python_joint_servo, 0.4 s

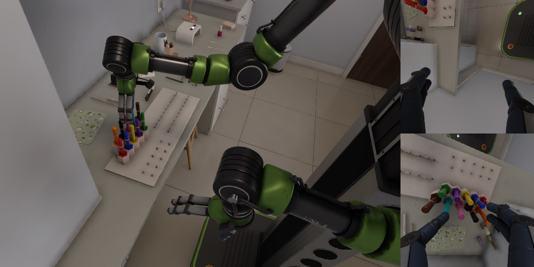R joints -20 24 74 -30 -96 -93, 589 -63 178, -6 18 -98, -33 92 18, 68, tips 0 -42 145, 12 43 147, -12 43 147. L joints 0 -42 140 0 -110 0, 246 222 207, 47 0 -88, -88 0 -47, 126, tips 0 75 145, 12 -74 147, -12 -74 147. Torso joints 741. Base. Camera 231 463 785, 13 -65 -75, -95 -31 11
right.servo_j([-0.354, 0.414, 1.285, -0.515, -1.680, -1.623])
right.gripper.move(0.068)
right.move_thumb(0.000, -0.042, 0.145)
right.move_index(0.012, 0.043, 0.147)
right.move_middle(-0.012, 0.043, 0.147)
left.servo_j([0.006, -0.729, 2.438, 0.001, -1.918, -0.005])
left.gripper.move(0.126)
left.move_thumb(0.000, 0.075, 0.145)
left.move_index(0.012, -0.074, 0.147)
left.move_middle(-0.012, -0.074, 0.147)
torso.move(0.741)
base.move(0.000, 0.000, 0.000)

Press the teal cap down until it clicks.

right.servo_j([-0.352, 0.411, 1.234, -0.504, -1.639, -1.602])
right.gripper.move(0.072)
right.move_thumb(0.000, -0.046, 0.146)
left.servo_j([0.005, -0.722, 2.437, 0.001, -1.925, -0.004])
torso.move(0.739)
